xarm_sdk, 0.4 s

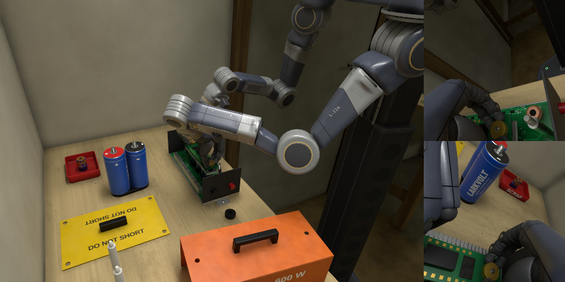R 480 -131 95, 0 0 -100, 100 3 0, 17, tips 13 31 124, 24 62 124, 6 64 124, -10 43 56, -22 41 51. L 440 5 95, 0 -1 -100, 75 67 0, 17, tips 16 -31 124, 24 -64 125, 6 -63 124, -10 -43 56, -22 -42 51. Base. Camera 566 731 611, -15 -84 -51, -99 16 3
right.set_servo_cartesian([480.4, -131.2, 95.1, -179.8, 0.1, 92.0])
right.set_gripper_position(149)
right.move_thumb(12.9, 31.1, 123.7)
right.move_index(23.6, 62.3, 124.3)
right.move_middle(5.8, 63.5, 124.3)
right.move_ring(-10.0, 42.7, 56.1)
right.move_little(-21.7, 41.3, 50.8)
left.set_servo_cartesian([439.7, 5.4, 94.5, -179.8, 0.2, 131.7])
left.set_gripper_position(148)
left.move_thumb(16.4, -31.4, 124.0)
left.move_index(23.6, -63.7, 125.0)
left.move_middle(6.0, -62.6, 124.3)
left.move_ring(-10.4, -42.7, 55.8)
left.move_little(-21.8, -41.9, 50.9)
base.move(0.0, 0.0, 0.0)

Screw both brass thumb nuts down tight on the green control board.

right.set_servo_cartesian([481.6, -132.3, 95.5, -180.2, 0.2, 82.8])
right.set_gripper_position(16)
right.move_thumb(18.7, 48.2, 118.4)
right.move_index(22.6, 56.8, 123.0)
right.move_middle(6.3, 55.2, 121.4)
right.move_ring(-10.0, 42.3, 56.2)
right.move_little(-21.5, 41.8, 50.8)
left.set_servo_cartesian([438.8, 4.7, 94.7, -179.8, 0.1, 122.8])
left.set_gripper_position(27)
left.move_thumb(14.8, -39.8, 121.5)
left.move_index(22.7, -60.0, 123.9)
left.move_middle(6.0, -61.6, 124.3)
left.move_ring(-10.2, -42.4, 56.0)
left.move_little(-21.1, -41.1, 51.5)
base.move(0.1, 0.0, 0.0)
